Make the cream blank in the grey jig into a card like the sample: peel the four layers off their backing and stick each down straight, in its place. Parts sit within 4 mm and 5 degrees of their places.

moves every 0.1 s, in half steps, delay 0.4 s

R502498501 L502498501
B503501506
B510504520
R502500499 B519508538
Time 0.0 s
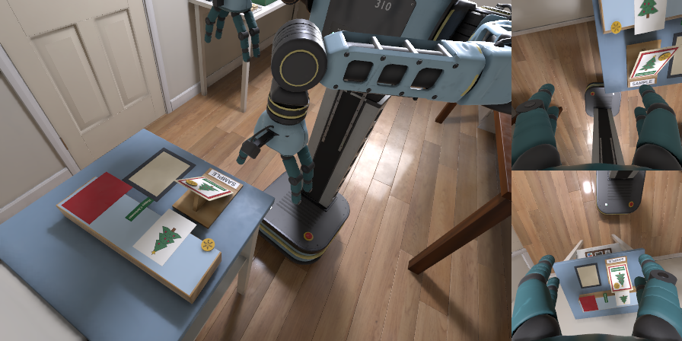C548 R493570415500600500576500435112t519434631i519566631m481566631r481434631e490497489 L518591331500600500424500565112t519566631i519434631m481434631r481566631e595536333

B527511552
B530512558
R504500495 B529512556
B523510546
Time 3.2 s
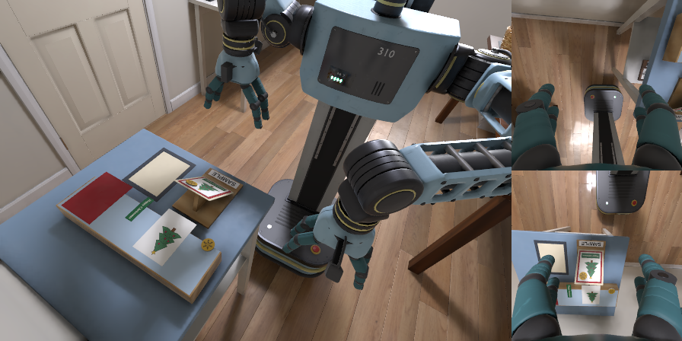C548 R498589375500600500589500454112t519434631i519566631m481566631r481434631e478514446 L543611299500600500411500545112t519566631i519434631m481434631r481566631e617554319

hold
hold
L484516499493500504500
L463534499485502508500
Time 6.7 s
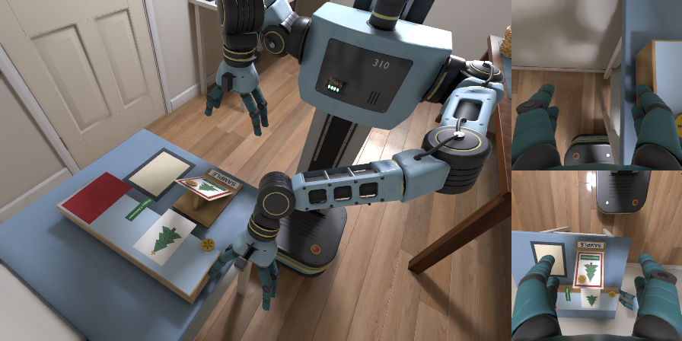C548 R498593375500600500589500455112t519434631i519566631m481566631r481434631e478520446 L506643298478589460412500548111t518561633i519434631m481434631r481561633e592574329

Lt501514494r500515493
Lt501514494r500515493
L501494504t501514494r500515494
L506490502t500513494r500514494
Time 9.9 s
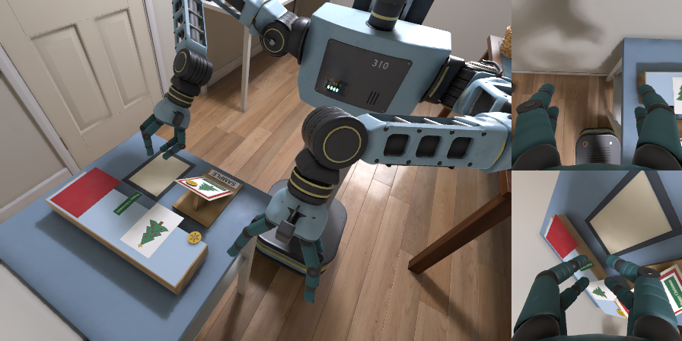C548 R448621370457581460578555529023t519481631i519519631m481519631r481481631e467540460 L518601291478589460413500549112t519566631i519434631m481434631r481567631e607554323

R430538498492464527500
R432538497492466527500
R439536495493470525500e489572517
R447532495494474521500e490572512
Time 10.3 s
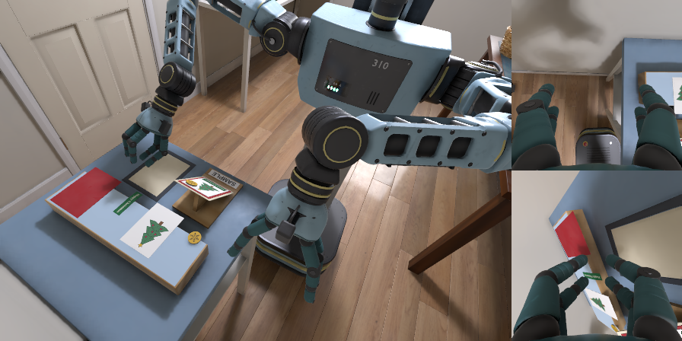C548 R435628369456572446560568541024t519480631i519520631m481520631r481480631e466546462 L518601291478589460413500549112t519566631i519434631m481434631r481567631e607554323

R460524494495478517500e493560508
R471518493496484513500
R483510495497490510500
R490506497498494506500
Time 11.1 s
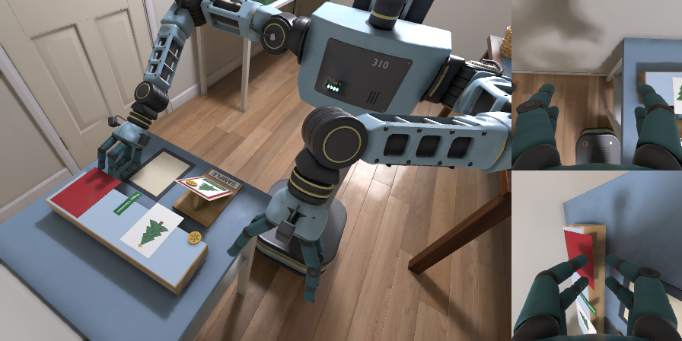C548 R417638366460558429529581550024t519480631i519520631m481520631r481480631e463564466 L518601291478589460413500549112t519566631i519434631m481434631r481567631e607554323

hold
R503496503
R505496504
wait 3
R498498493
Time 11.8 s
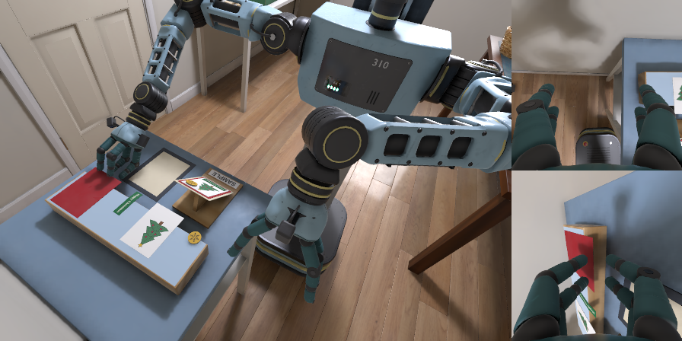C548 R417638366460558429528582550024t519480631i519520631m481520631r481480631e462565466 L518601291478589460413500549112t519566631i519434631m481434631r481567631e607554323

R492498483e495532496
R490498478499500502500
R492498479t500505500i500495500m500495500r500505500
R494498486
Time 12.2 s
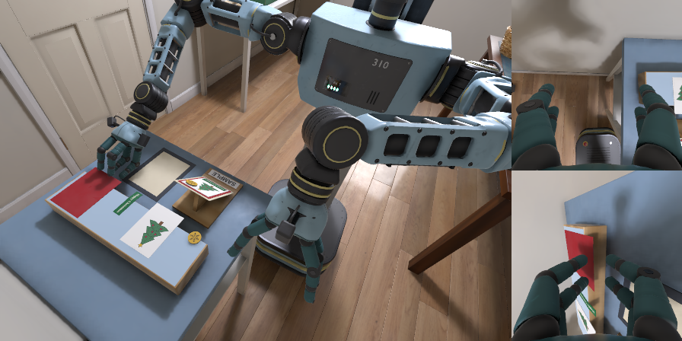C548 R417638366460558429528582550024t519480631i519520631m481520631r481480631e463565466 L518601291478589460413500549112t519566631i519434631m481434631r481567631e607554323

R498498491t500505500i500495500m500495500r500506500
R501496496t500505500i500494500m500494500r500506500
R502494499t500505500i500495500m500495500r500506500
Rt500505500i500494500m500494500r500506500
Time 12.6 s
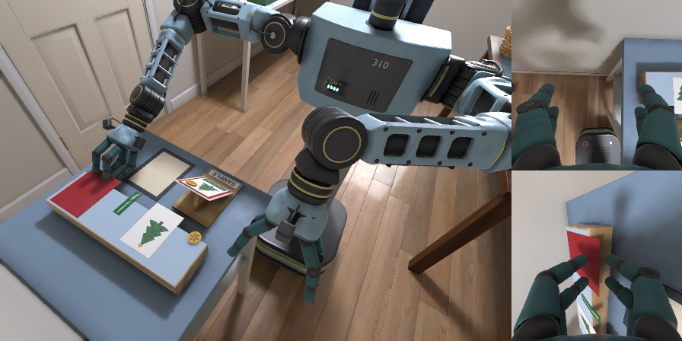C548 R415638362460557428528582550022t519481631i519519631m481519631r481481631e462570465 L518601291478589460413500549112t519566631i519434631m481434631r481567631e607554323

R502494501t500505500i500494500m500494500r500506500
R504494501t500505500i500494500m500494500r500506500
R504492501t500505500i500494500m500494500r500505500
Rt500503498i500495497m500495497r500505497
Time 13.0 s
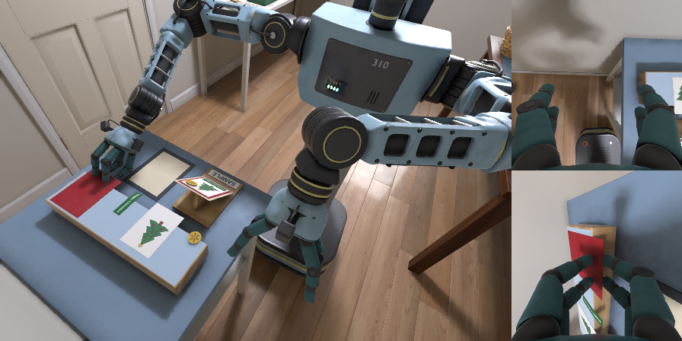C548 R414638361460557428528582550009t519488631i519513631m481513631r481488631e462572464 L518601291478589460413500549112t519566631i519434631m481434631r481567631e607554323

R502496501t500505497i500491495m500491495r500510495
R502490499t500508495i500488493m500488493r500514492
R501480496r500513493
R496464491
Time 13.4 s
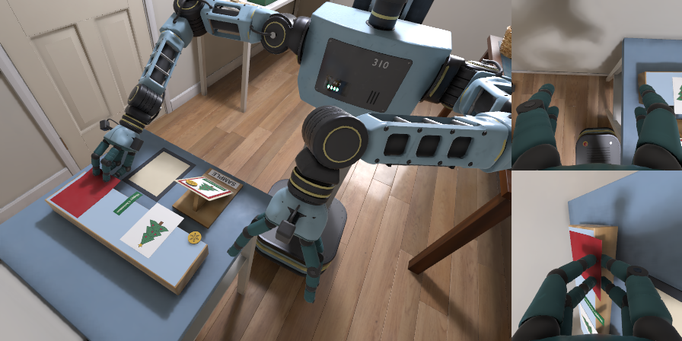C548 R414637361460557428528582550000t519492632i519508632m481508632r481492632e462571464 L518601291478589460413500549112t519566631i519434631m481434631r481567631e607554323

R494450486t500506497m500490495
R492436483
R492428479
R488420476
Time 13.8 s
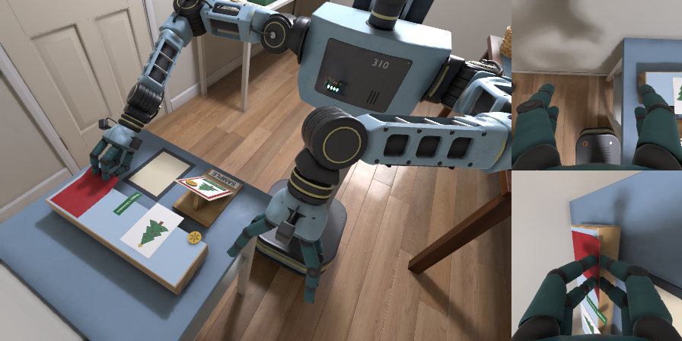C548 R414635360460557428528582550000t519494630i519506630m481506630r481494631e462571464 L518601291478589460413500549112t519566631i519434631m481434631r481567631e607554323

R492418479
R512432495
R537452517
R564466538
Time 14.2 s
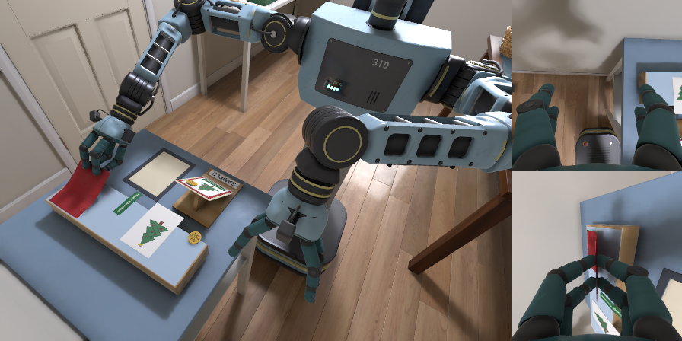C548 R412625357460557428528582550000t519494630i519506630m481506630r481494630e462570464 L518601291478589460413500549112t519566631i519434631m481434631r481567631e607554323

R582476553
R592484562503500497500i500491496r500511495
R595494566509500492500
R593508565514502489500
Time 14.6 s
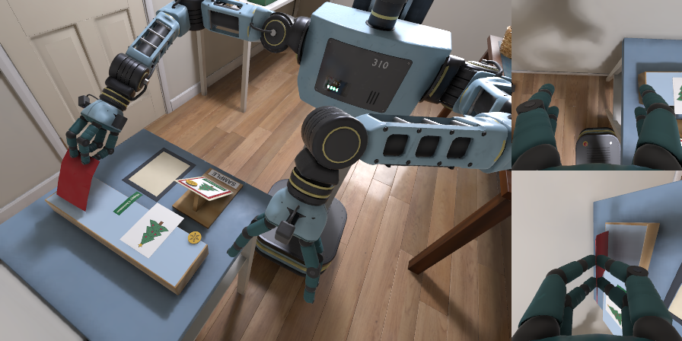C548 R413613356460557428528582550000t519494630i519506630m481506630r481494630e462565465 L518601291478589460413500549112t519566631i519434631m481434631r481567631e607554323

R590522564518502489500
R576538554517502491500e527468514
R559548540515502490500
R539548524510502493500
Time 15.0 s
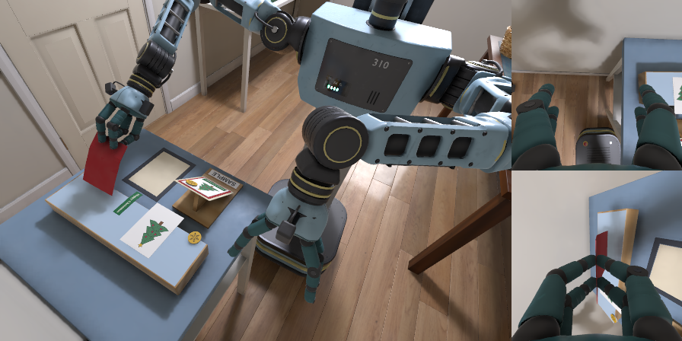C548 R428610366460559429529581551000t519494630i519506630m481506630r481494630e470549473 L518601291478589460413500549112t519566631i519434631m481434631r481567631e607554323

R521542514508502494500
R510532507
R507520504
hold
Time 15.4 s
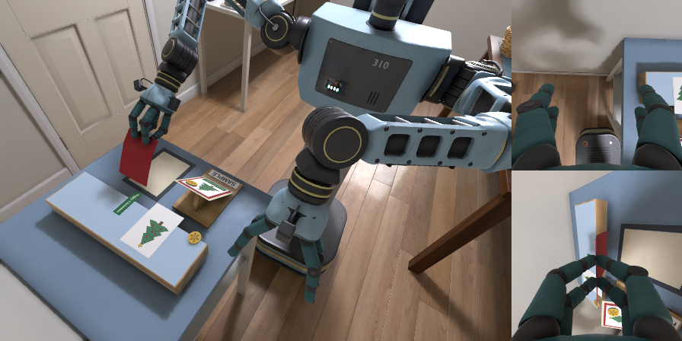C548 R441615375462567436534574558000t519494630i519506630m481506630r481494630e475543477 L518601291478589460413500549112t519566631i519434631m481434631r481567631e606554323

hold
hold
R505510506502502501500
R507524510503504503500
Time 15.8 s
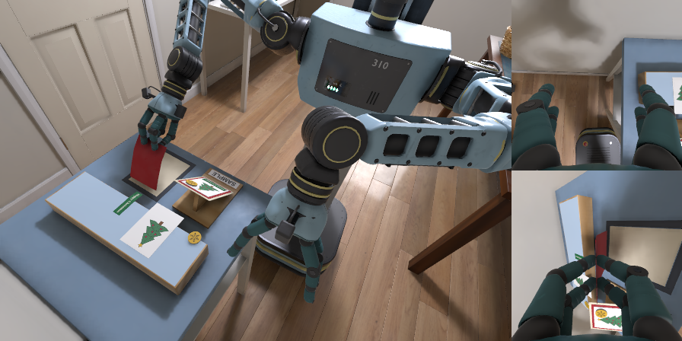C548 R443622377464570439537571560000t519494630i519506630m481506630r481494630e474545477 L518601291478589460413500549112t519566631i519434631m481434631r481567631e606554323

R515534519
R519538527
R520538531500502500500
R522540531
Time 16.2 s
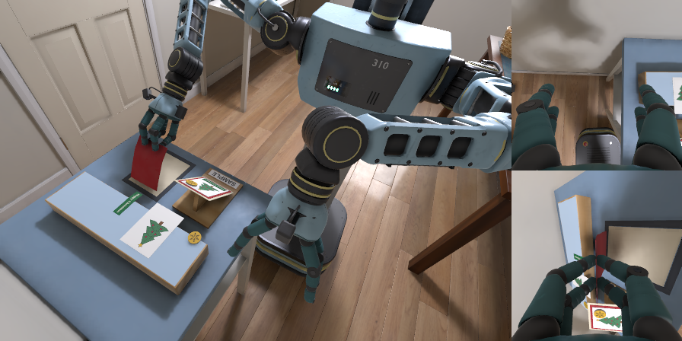C548 R444623377463570439537571560000t519494630i519506630m481506630r481494630e473546477 L518601291478589460413500549112t519566631i519434631m481434631r481567631e606554323

R519544528
R516546523
R511544518e495538509
R507538512e499550518
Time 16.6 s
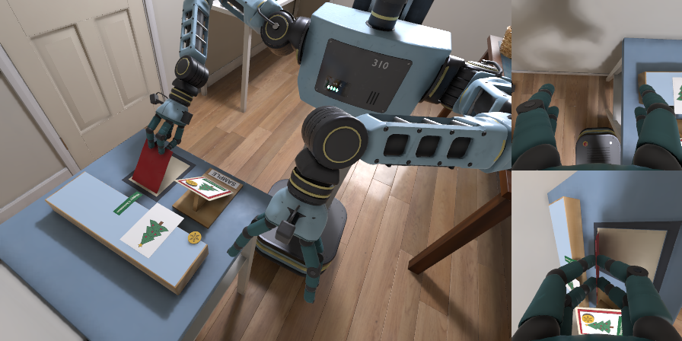C548 R446630381462571441537571560000t519494630i519506630m481506630r481494630e473549478 L518601291478589460413500549112t519566631i519434631m481434631r481567631e606554323

R505530510e504554522
R506524508e506550521
R507520506502500501500e506540516
R503516503502500499500t500505498i500493497m500493497r500508496e502532507
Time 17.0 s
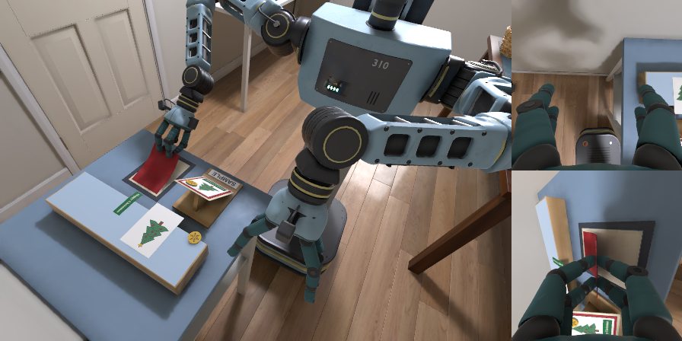C548 R448638386462571441537571560000t519494630i519506630m481506630r481494630e473553480 L518601291478589460413500549112t519566631i519434631m481434631r481567631e606554323

R499508498515500492500t500502499i500498499m500497499r500503499e490514491
R496502493525500485500t500499500i500501500m500501500r500499500
R495498490536500477500t500497500i500503500m500503500r500497500
R497498489539502474500t500499500i500500499m500501500r500499500
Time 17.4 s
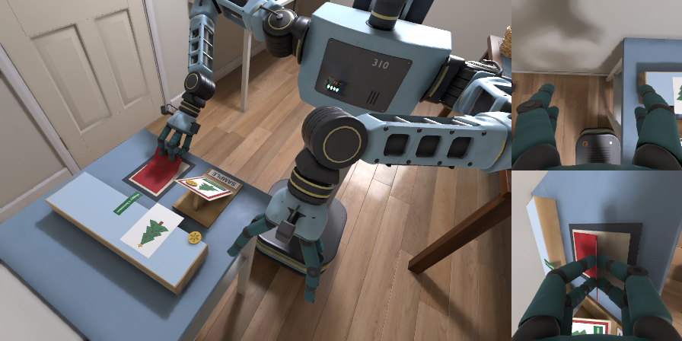C548 R449643387461571441537571560000t519494630i519506630m481506630r481494630e474562484 L518601291478589460413500549112t519566631i519434631m481434631r481567631e606554323

R497500489541502474500t500498500i500502500m500503500r500498500
R497502489541500474500t500494500i500506500m500507501r500494500
R495506488539500474500t500491500i500508500m500512501r500491500
R495508488539500474500t500493501i500507501m500513502
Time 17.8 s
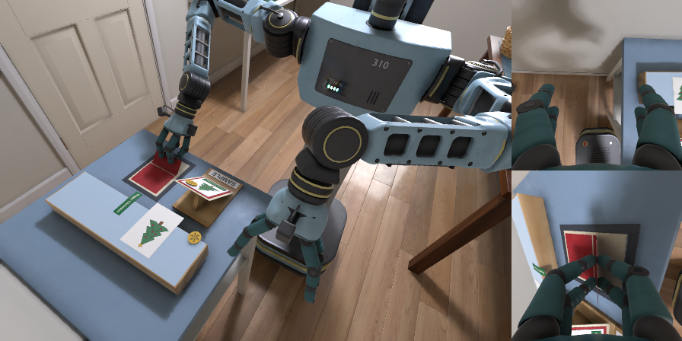C548 R448644386467580450542559568000t519492630i519508630m481507630r481493631e472563481 L518601291478589460413500549112t519566631i519434631m481434631r481567631e606554323

R495510488541502474500i500505501m500511502
R496510491541502474500i500503501m500508502
R498510493540502476500m500504501
R499510496538500478500t500497500i500502500m500501500r500496501
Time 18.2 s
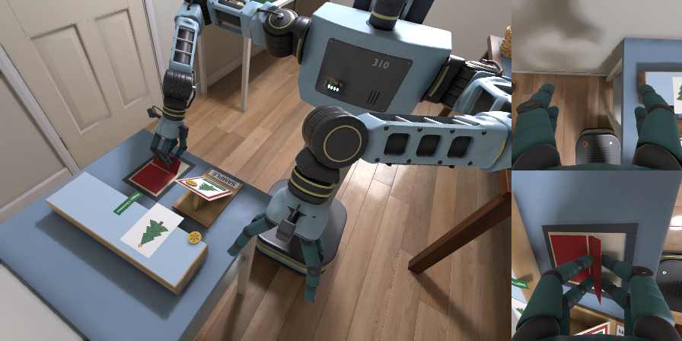C548 R448645385482594472550534580010t519486630i519512630m481512630r481488631e466567472 L518601291478589460413500549112t519566631i519434631m481434631r481567631e606554323

R502508499525500485500m500498500
R504504501t500495500i500503499m500500499r500494500
R505502506t500494500
R506502508t500491500i500506499m500503499r500491500
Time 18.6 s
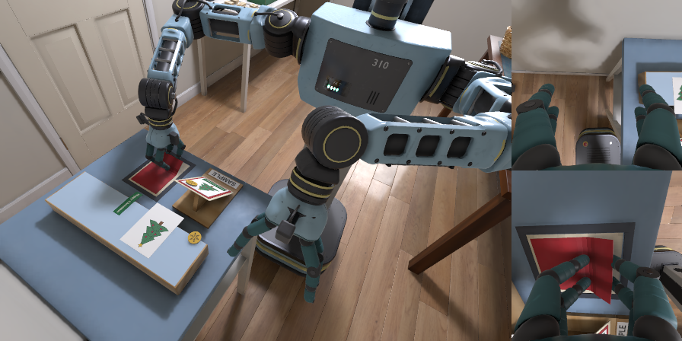C548 R447646384498600496553504584022t519483631i519520632m481523632r481483631e460573460 L518601291478589460413500549112t519566631i519434631m481434631r481567631e606554323

R505502510t500491501i500508500m500503500r500491501
R505502510t500488501i500512500m500505500r500489501
R504502507t500490501i500507500r500490501
R504500507t500491501i500502501r500491501
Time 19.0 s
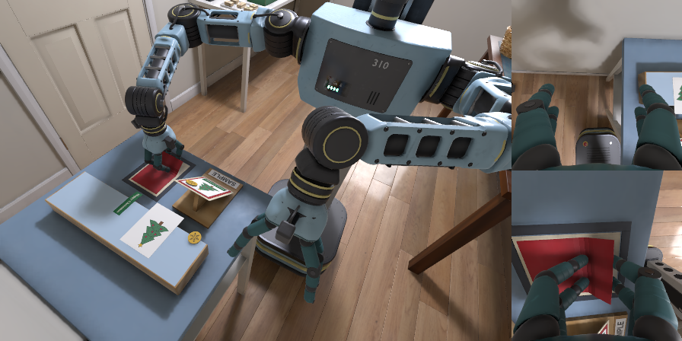C548 R448647384505600507553491584024t519481630i519520631m481523631r481480630e459576454 L518601291478589460413500549112t519566631i519434631m481434631r481567631e606554323

R505494510
R508488515t500501500i500496500m500496500r500503500
R515488527t500509499i500492498m500491498r500512498
R521494535t500513498i500487497m500486497r500518497
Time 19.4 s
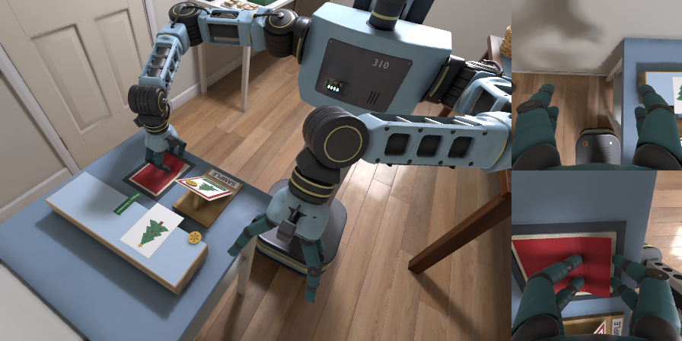C548 R449647386505600507553492584042t519471631i519530630m481527631r481472631e459575456 L518601291478589460413500549112t519566631i519434631m481434631r481567631e607554323

R520504531t500502500i500502500m500503500r500501500
R511512518r500495501
R504512507t500495501
R502506501m500505501
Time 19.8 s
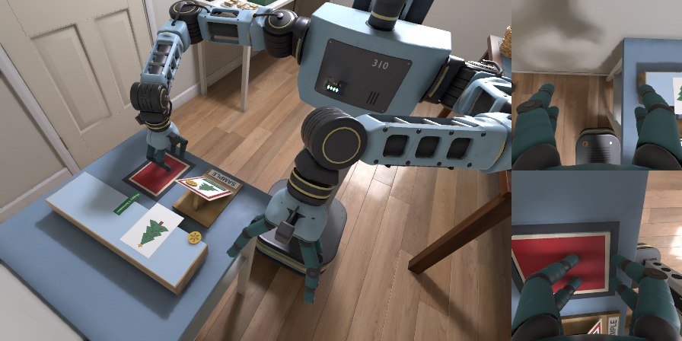C548 R450646388505600507553492584041t519470631i519527631m481525631r481471631e460574458 L518601291478589460413500549112t519566631i519434631m481434631r481567631e607554323

R498494493
R491488481498500501500r500497501
R473486450494500505500
R455488424492500506500r500499500
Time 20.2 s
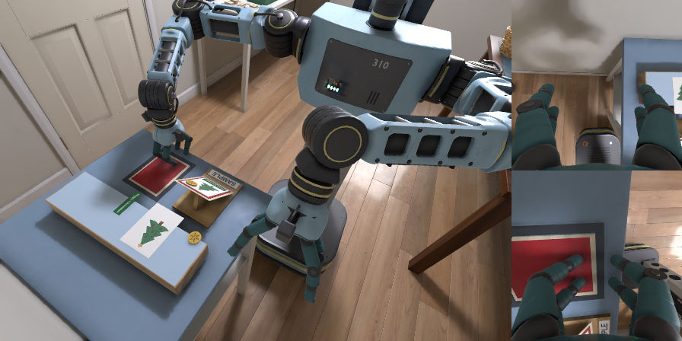C548 R452647392504600507553492584038t519473631i519527630m481526630r481474631e461573462 L518601291478589460413500549112t519566631i519434631m481434631r481567631e607554323

R451498413492500506500
R455508418490500505500
R471514443492500506500e494516450
R486514471e496506470
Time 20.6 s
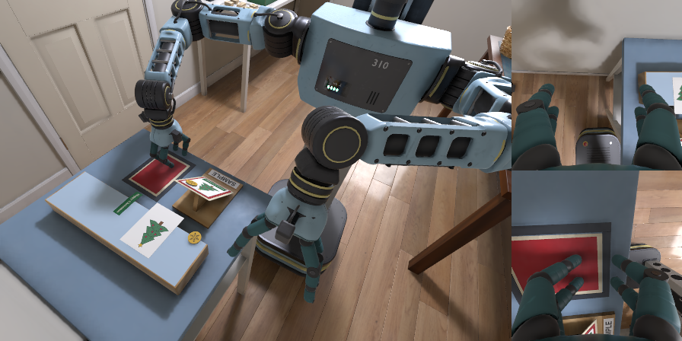C548 R450646389504600506553493584040t519472631i519528631m481528631r481472631e460574459 L518601291478589460413500549112t519566631i519434631m481434631r481567631e606554323

R496510491
hold
hold
hold
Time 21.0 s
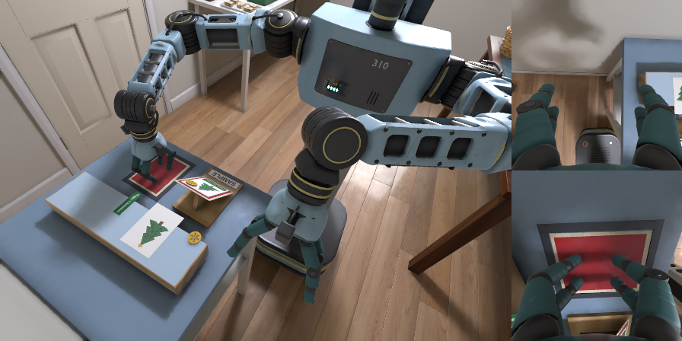C548 R442647374501600501553498585041t519472631i519528631m481528631r481472631e458579448 L518601291478589460413500549112t519566631i519434631m481434631r481567631e607554323

R502498499496498499500
R503492497488496499500r500498501
R506482493480492496500t500498500
R509474490472490496500t500499500r500499500
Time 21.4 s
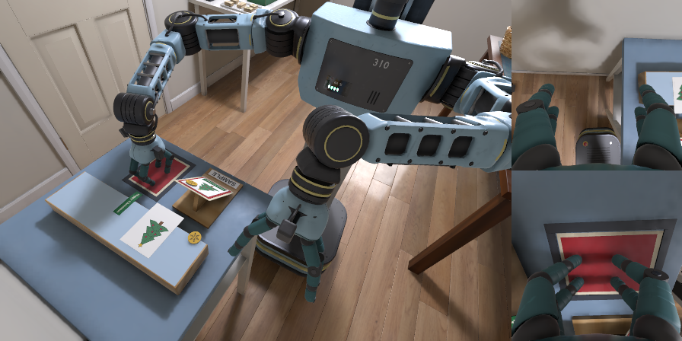C548 R441647373500600500553500585040t519472631i519528631m481528631r481473631e458578446 L518601291478589460413500549112t519566631i519434631m481434631r481567631e606554323

R513468485466486494500
R514468479460484493500t500501500
R516470475459484492500r500501500
R518472474459484492500t500505500i500496500m500495500r500505500
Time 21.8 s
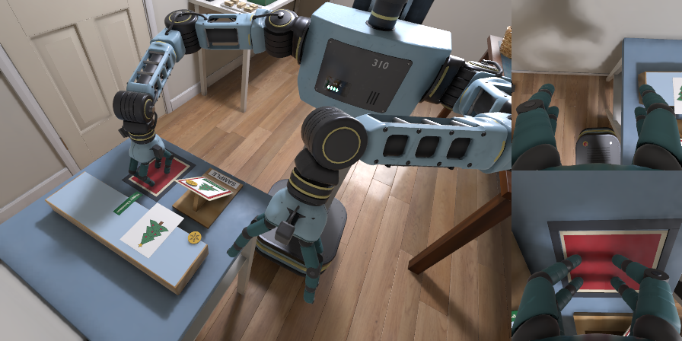C548 R441646372501600494551504586041t519472631i519529631m481529631r481471631e458578449 L518601291478589460413500549112t519566631i519434631m481434631r481567631e606554323

R519474472459484492500
R519476472459484492500t500505500i500496500m500495500r500505500
R519480470459484492500t500505500i500496500m500495500r500505500
R520482468459484492500i500496500m500496500r500505500
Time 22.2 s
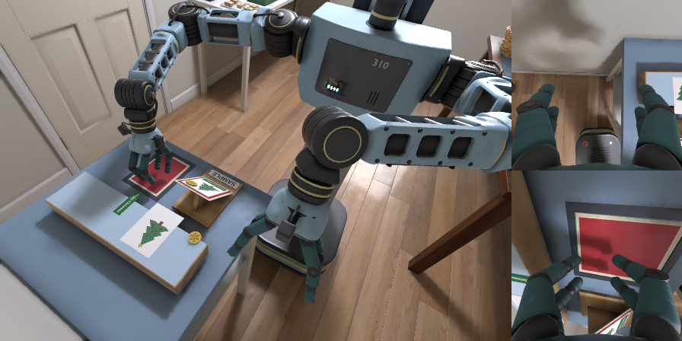C548 R444641368507596473544522587041t519471631i519529631m481529631r481471631e459575456 L518601291478589460413500549112t519566631i519434631m481434631r481567631e607554323

R520486466459484492500i500496500
R520488466459484492500t500502499m500497499r500504499
R521490464459484492500t500506499i500493499m500492498r500508498
R519492464457484491500t500501500i500499500m500498500r500502500
